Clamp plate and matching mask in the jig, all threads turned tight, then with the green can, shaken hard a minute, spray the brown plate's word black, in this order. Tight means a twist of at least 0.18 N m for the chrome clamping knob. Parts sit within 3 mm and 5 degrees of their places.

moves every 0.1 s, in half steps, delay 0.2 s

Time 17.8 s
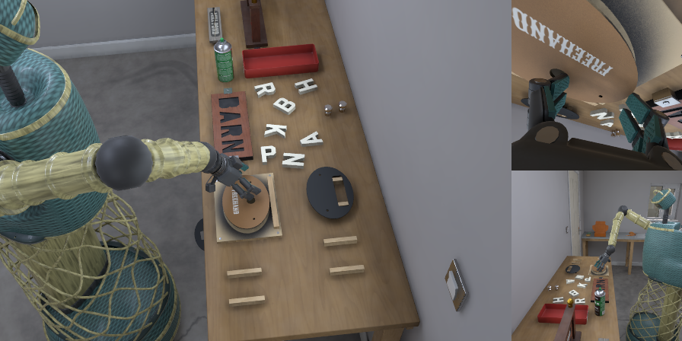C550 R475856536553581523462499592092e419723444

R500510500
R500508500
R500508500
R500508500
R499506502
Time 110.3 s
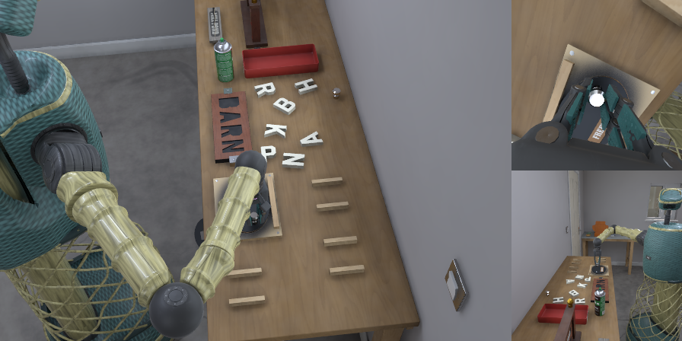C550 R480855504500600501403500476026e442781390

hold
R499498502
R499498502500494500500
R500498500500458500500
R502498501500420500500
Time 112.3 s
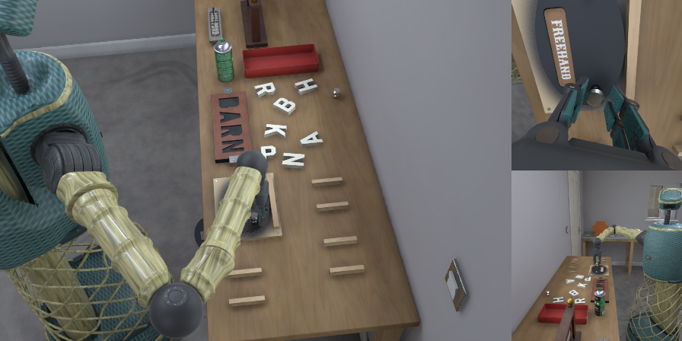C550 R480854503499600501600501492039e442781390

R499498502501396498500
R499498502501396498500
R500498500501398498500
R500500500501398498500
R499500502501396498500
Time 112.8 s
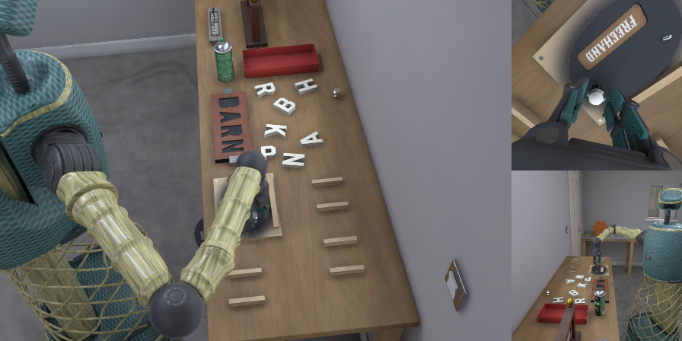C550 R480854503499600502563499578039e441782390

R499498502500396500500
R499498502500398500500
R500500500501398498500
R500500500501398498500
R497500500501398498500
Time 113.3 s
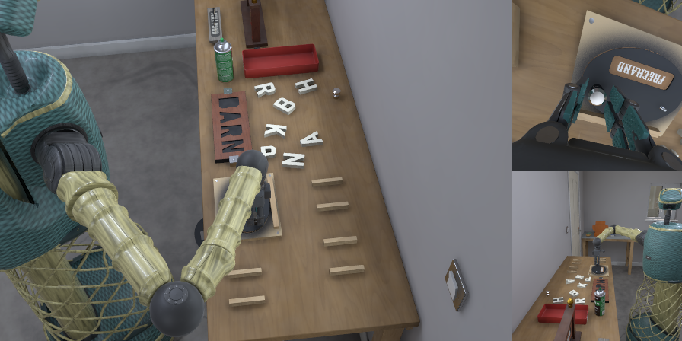C550 R480854504499600501471499596039e442781390

R499498502500428500500
R499498502500470500500
hold
R500500500500500500461
R500500500
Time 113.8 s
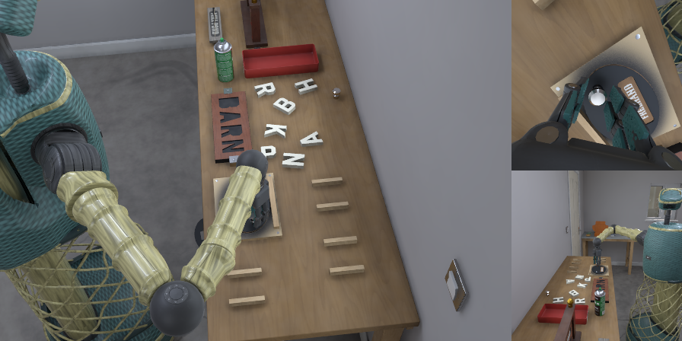C550 R480854504499600501428499569039e442780391

hold
hold
hold
R503500500500530500500
R503500500500572500500
R503500500499596502500
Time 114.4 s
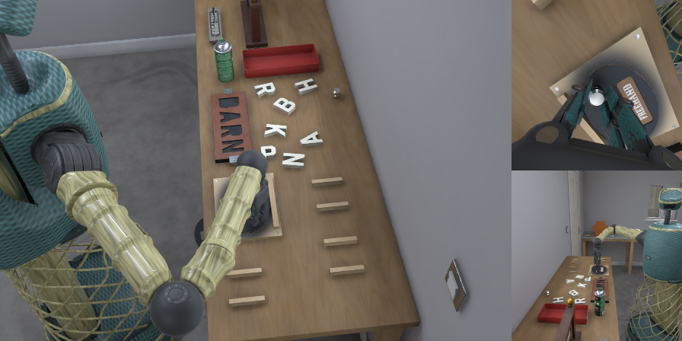C550 R480854504499600501429498571026e442780391

R503500500499604502500
R503500500497604500500
R503500500497604500500
R503500500497606500500
R502500501497606500500
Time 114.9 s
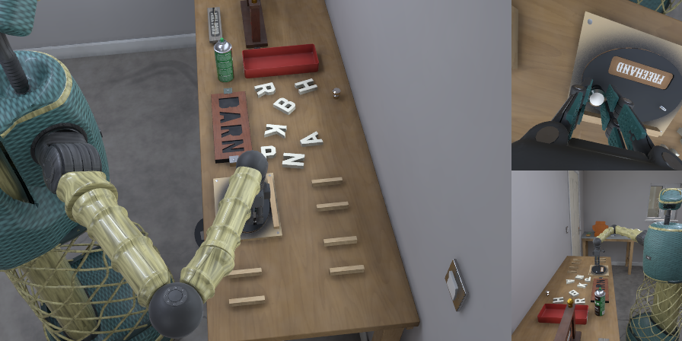C550 R480854504499600502510498599026e441781390

R502500501497604500500
R502498501497604500500
R502498501497604500500
R502498501499604502500
R502498501499606502500
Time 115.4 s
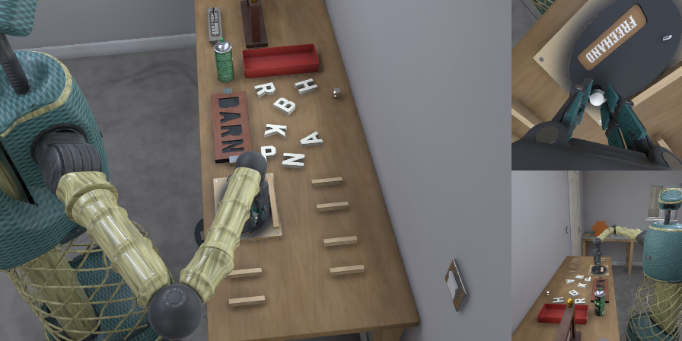C550 R480854503500600502588499548026e441782390

R503498502499606502500
R504498501499606502500
R504498501499604502500
R504498501499604502500
R504498501499606502500
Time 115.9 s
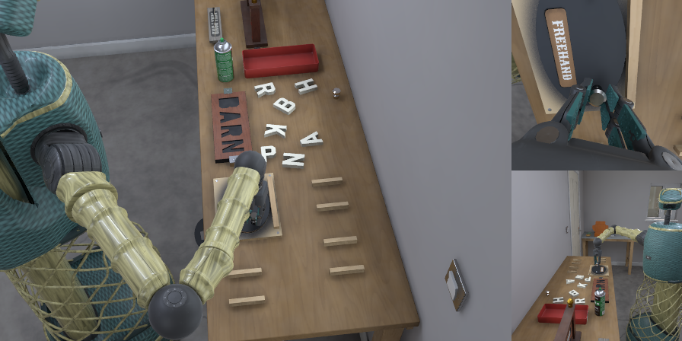C550 R480854503500600501589500455026e441782390

R504498501499606502500
R504498501499604502500
R504498501499604502500
R504498501498604499500
R504498501498594499500
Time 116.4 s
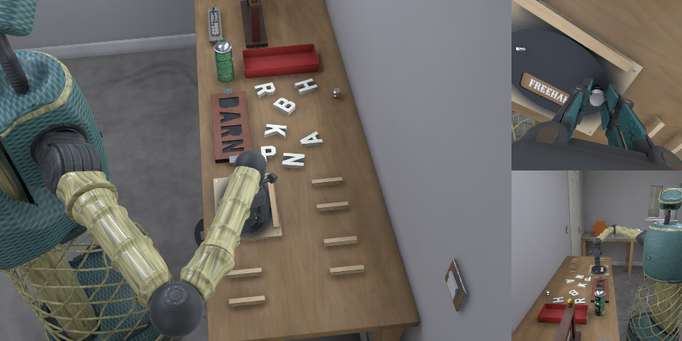C550 R480854504499600501514501401026e442781390

R503498500498582499500
R503498500497574500500
R503498500497572500500
R503498500497572500500
R503498500500572500500
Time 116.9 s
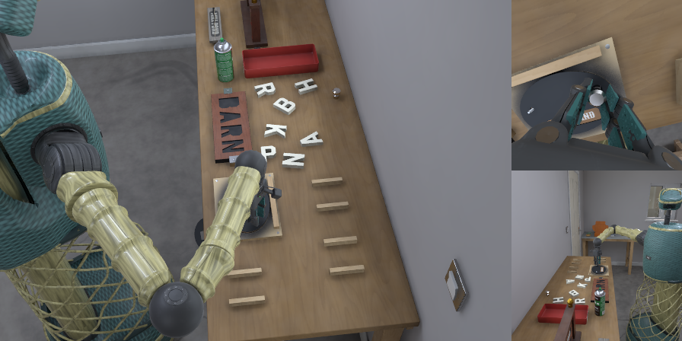C550 R480855504499600501440500420026e442780391

R503498500500574500500
R503496500498574499500
R503496500498552499500
R503496500500524500500
hold
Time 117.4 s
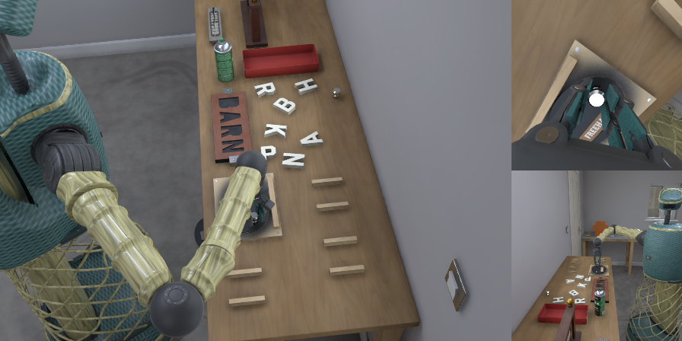C550 R480855504499600501404499471027e442781390

hold
R500500500500500500500
hold
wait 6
R500500500500500500513
hold
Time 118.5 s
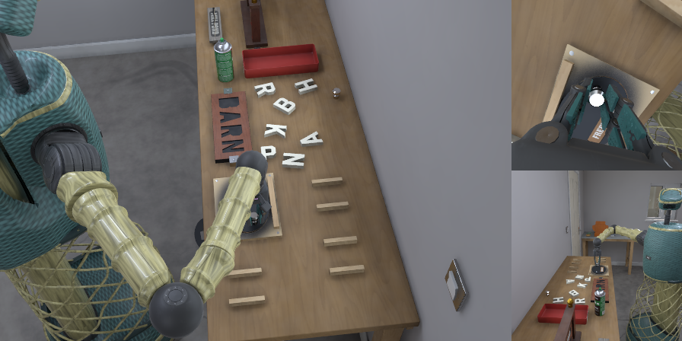C550 R480855504499600501403499476026e442781390

hold
R499498502
hold
R499498502498482499500
R502498501500458497500
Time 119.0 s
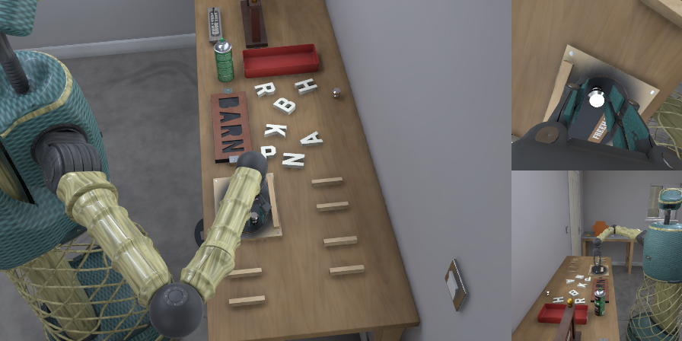C550 R480855503499600501403499476039e442781390

R502498501501444498500
R500498500500442500500
R500498500500460500500
R499500502500484500500
R499500502
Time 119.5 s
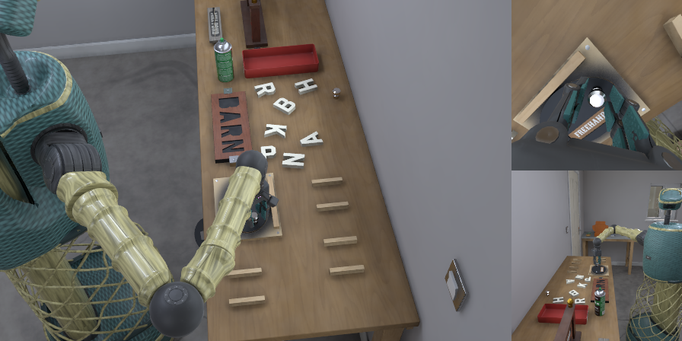C550 R480854503499600501422500438039e442780390

R499498502500500500461
hold
hold
hold
R502500501500502500500
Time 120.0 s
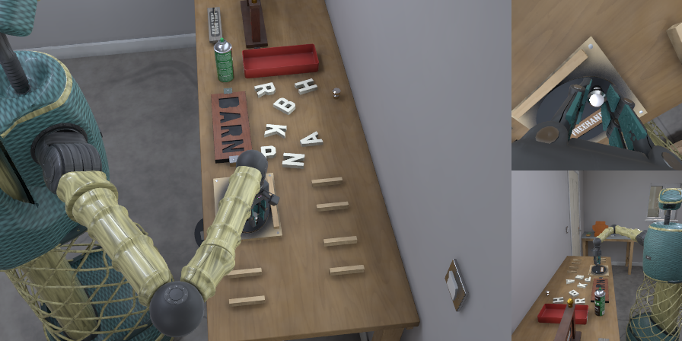C550 R480854503499600501423500436027e442780390

R502500501500524500500
R502500501498552499500
R502500501498568499500
R503500500497570500500
R503498500499548502500
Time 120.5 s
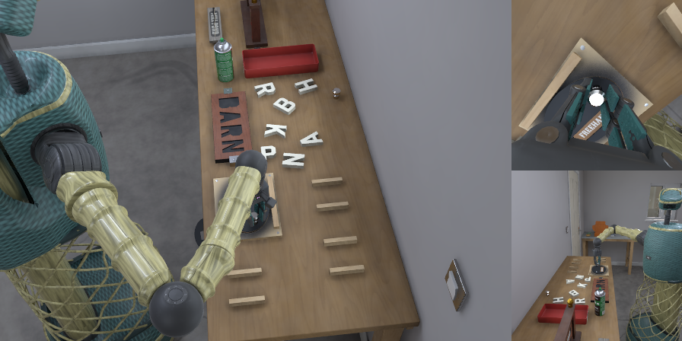C550 R480854504499600501407500462027e442781390

R503498500500522500500
hold
hold
R500500500500500500500
hold
hold
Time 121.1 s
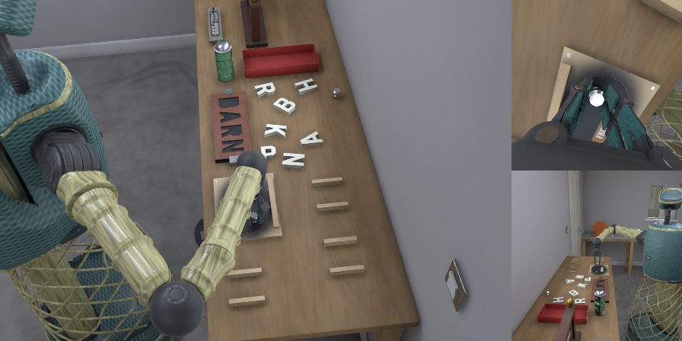C550 R480854504498600501402499482026e442780390

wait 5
R500500500500500500518
hold
hold
R499498502
hold
hold
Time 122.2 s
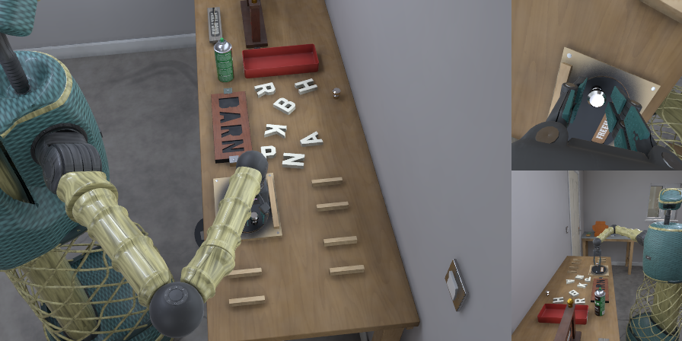C550 R480855503498600501402499483044e442781390

hold
R500494500
R502486501498502499500
R502474504
R504464508500500500506
R508460519500494500500
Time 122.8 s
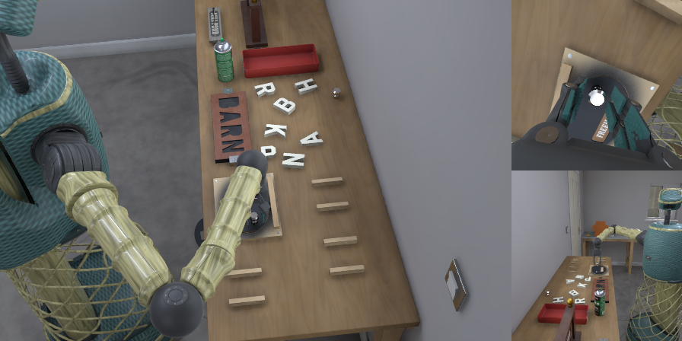C550 R480852503499600501401499483044e442780391

R515460532500488497500
R526468551499482494500
R534478567500476490500
R540486579501468486500
R542490583503462480500e548422578
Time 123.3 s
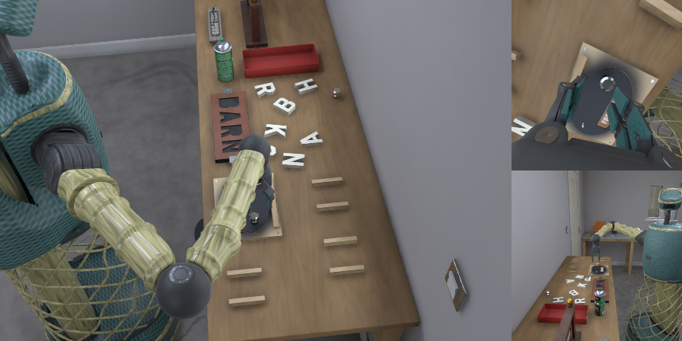C550 R485843512502600500404502473050e451759402

R545492583504458475500e542442573
R543492581502456474500e537452569
R542494580501454473500e534458570
R541494577498454473500e531464567
R541494575497454475500
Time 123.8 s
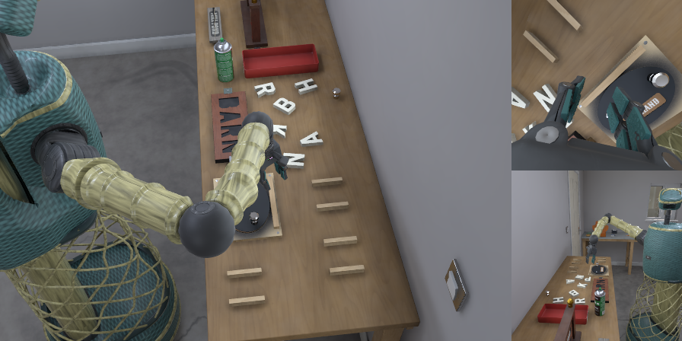C550 R497841534521598505422519440050e463741423

R539496573496452476500
R538496575492452481500
R538496575488452483500
R538498575485450486500e524478577
R538498572483450489500e522484576
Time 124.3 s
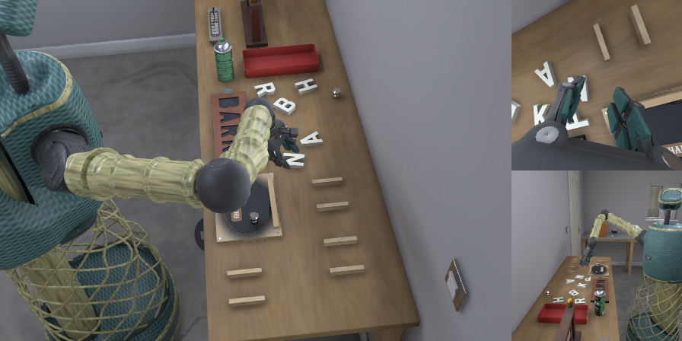C550 R508839554536592511460527412050e471732444

R537498569482450491500e520482579
R539498571482450491500e517482579
R536498571479450491500e516488581
R536498571479450491500e514494579
R536500571479452494500e514498577
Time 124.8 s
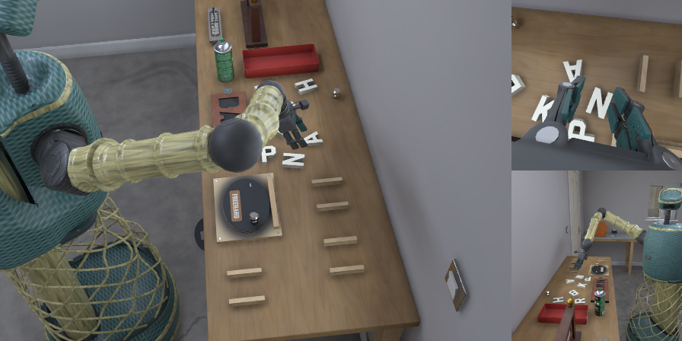C550 R518839573539591513507511401050e476727466

R536500571480452497500e512502575
R537500569478452498500e512508573
R534500570479452501500e513516571
R534500570479452504500e515522569
R536502568477452507500e515530572
